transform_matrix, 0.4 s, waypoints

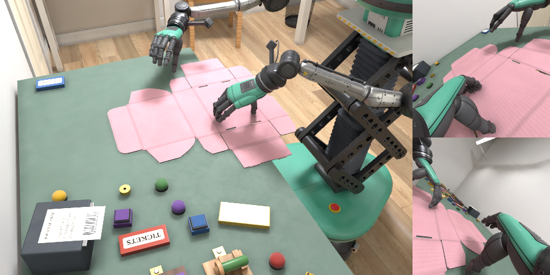R 637 -178 865, 38 55 -74, 42 61 67, 96, tips 15 -12 123, 21 106 124, 4 106 125, -13 107 122, -28 104 102. L 510 51 818, -1 -22 -98, -96 26 -5, 88, tips 15 5 124, 21 -98 125, 4 -98 125, -12 -99 122, -28 -99 105. Base. Camera 886 799 1482, -26 -69 -68, -93 36 0
right matrix: -0.824 0.422 0.379 0.637 0.567 0.613 0.550 -0.178 0.000 0.668 -0.744 0.865; gripper: 0.096; thumb: 0.015 -0.012 0.123; index: 0.021 0.106 0.124; middle: 0.004 0.106 0.125; ring: -0.013 0.107 0.122; little: -0.028 0.104 0.102
left matrix: -0.267 -0.964 -0.011 0.510 -0.939 0.262 -0.222 0.051 0.217 -0.048 -0.975 0.818; gripper: 0.088; thumb: 0.015 0.005 0.124; index: 0.021 -0.098 0.125; middle: 0.004 -0.098 0.125; ring: -0.012 -0.099 0.122; little: -0.028 -0.099 0.105
base: 0.000 0.000 0.000

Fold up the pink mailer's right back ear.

right matrix: -0.823 0.423 0.378 0.639 0.568 0.614 0.549 -0.177 0.000 0.667 -0.745 0.857
left matrix: -0.266 -0.964 -0.014 0.509 -0.940 0.262 -0.220 0.051 0.216 -0.045 -0.975 0.804; thumb: 0.014 0.005 0.124; index: 0.021 -0.099 0.125; ring: -0.012 -0.098 0.122; little: -0.028 -0.099 0.106
